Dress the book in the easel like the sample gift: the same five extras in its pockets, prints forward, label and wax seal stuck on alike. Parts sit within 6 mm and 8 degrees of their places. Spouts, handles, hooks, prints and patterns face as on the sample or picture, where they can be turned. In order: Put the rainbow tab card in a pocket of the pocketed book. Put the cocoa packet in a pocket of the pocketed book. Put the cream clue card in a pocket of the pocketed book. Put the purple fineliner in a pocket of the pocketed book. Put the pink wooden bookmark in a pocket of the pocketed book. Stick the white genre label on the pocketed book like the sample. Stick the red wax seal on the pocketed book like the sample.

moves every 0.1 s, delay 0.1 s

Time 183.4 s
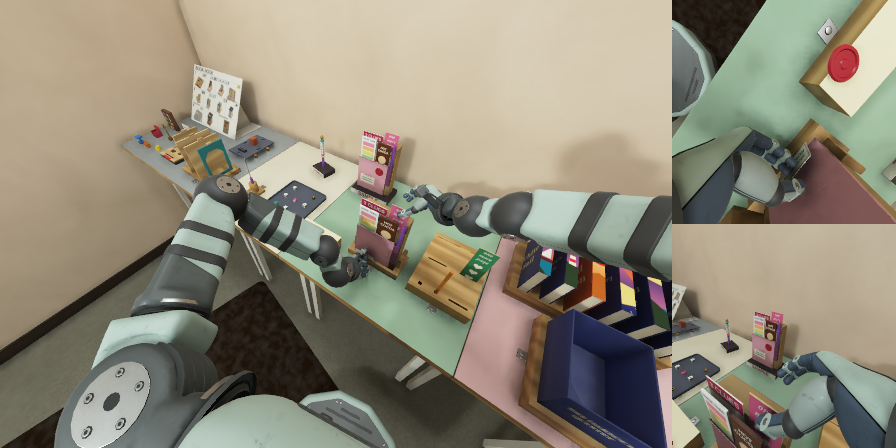C548 R543601354443575534547496588050t512508604i520570605m505571605r491534555e580528261 L520653351558520579512402516014t512479605i518452605m503452606r489456574e447573328

L500499499494500505500r500500501
L500499499493500506500r500500501
L500499499492500506500r500500501
L500499499491499507500r500500501
L500499499490499507500r500500501
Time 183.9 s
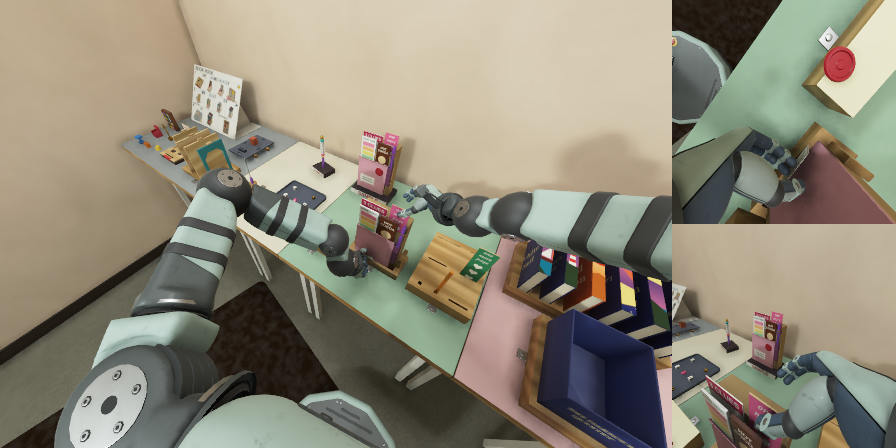C548 R543601354443575534547496588050t512508604i520570605m505571605r491534555e580528261 L520653351556535575521406528014t512479605i518452605m503452606r489455576e449570328

L501498499490500507500r500500501
L500499499491500507500r500500501
L500499499491500507500r500500501
L501498499491500507500r500500501
L501499500491500506500r500500501
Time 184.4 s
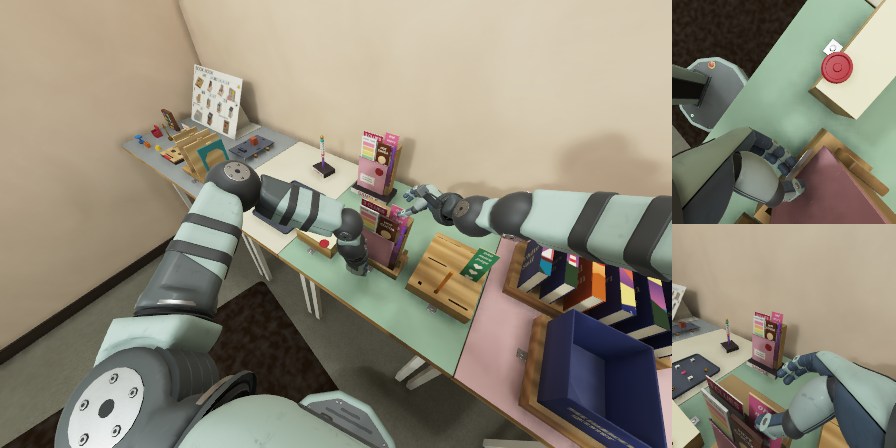C548 R543601354443575534547496588050t512508604i520570605m505571605r491534555e580528261 L520653350549555567533417545014t512479605i518452605m503452606r489455578e455566327

L500500500491500506500r500500501
L500499499493500505500r500500501
L500499499496500504500r500500501
L500500499497500502500r500500501
L500501499498500502500r500500501
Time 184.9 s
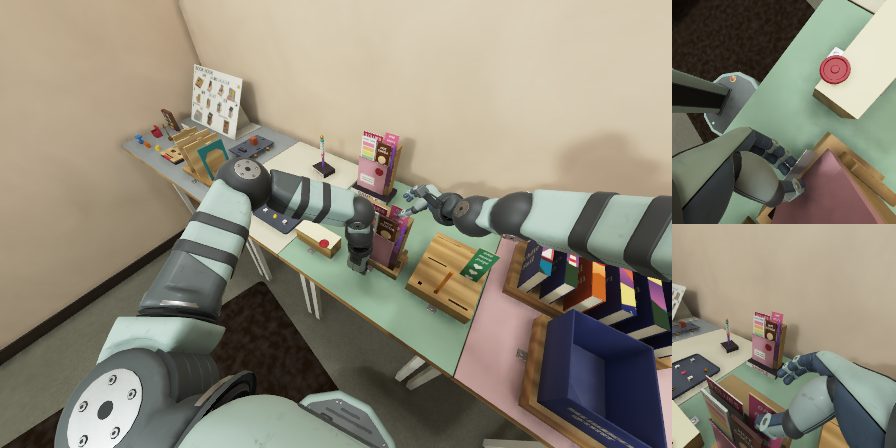C548 R543601354443575534547496588050t512508604i520570605m505571605r491534555e580528261 L520653350543568559540427555014t512479605i518452605m503452606r489455579e460564326

Lr500500501
Lr500499501
Lr500499501
hold
Lr500500501
L500501500
L500502501r500500501
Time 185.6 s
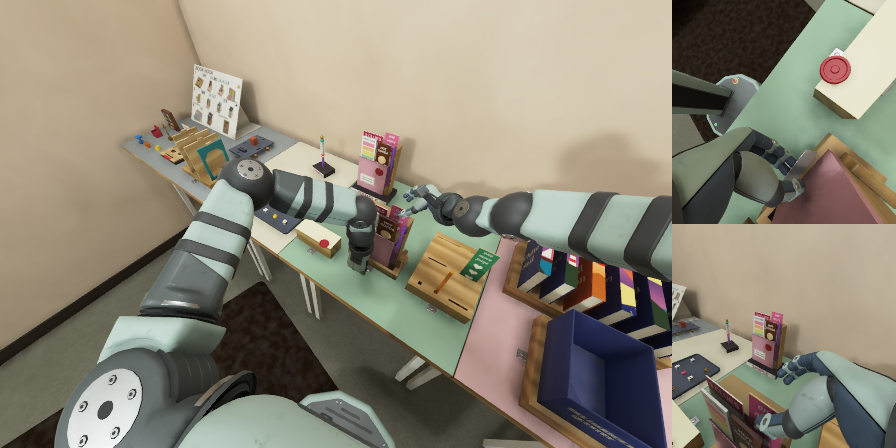C548 R543601354443575534547496588050t512508604i520570605m505571605r491534555e580528261 L520653350542569558541428556014t512479605i518452605m503452606r489454581e461564326

L500502501r500500501
Lr500500501
Lr500500501
Lr500500501
hold
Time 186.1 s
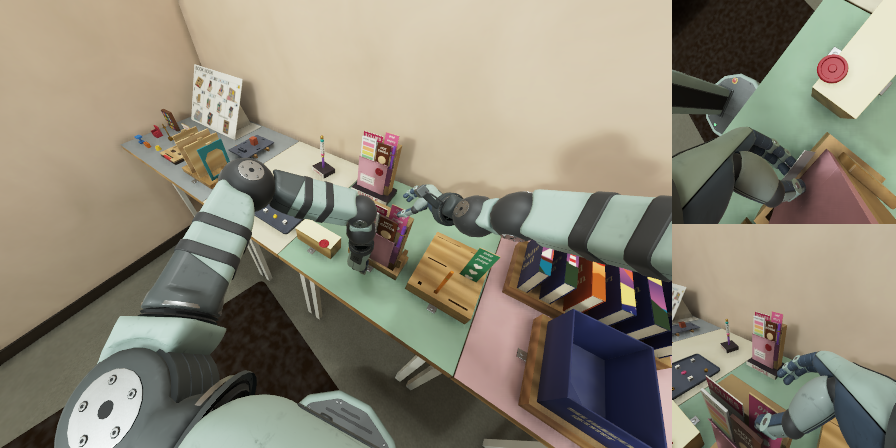C548 R543601354443575534547496588050t512508604i520570605m505571605r491534555e580528261 L520653351542569558541428556014t512479605i518452605m503452606r489454583e461564326

Lt499498501r501502500
Lr501502500
Lt499497500
Lt500495500r500502500
Lt501495500r500502500
